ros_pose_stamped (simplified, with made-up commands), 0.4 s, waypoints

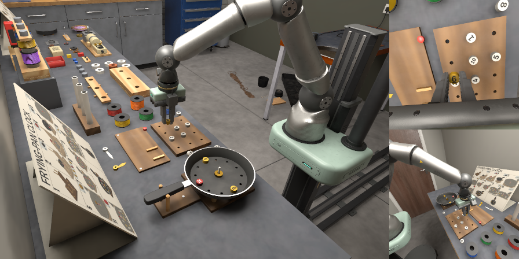R 530 -225 78, 0 0 -100, -100 8 0, 17. Camera 915 482 600, -48 -67 -57, -84 54 6
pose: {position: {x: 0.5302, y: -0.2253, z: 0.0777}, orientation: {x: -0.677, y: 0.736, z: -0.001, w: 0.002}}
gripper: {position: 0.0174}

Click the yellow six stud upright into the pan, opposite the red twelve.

pose: {position: {x: 0.4961, y: -0.1198, z: 0.0908}, orientation: {x: -0.870, y: 0.493, z: -0.002, w: 0.002}}
gripper: {position: 0.0000}
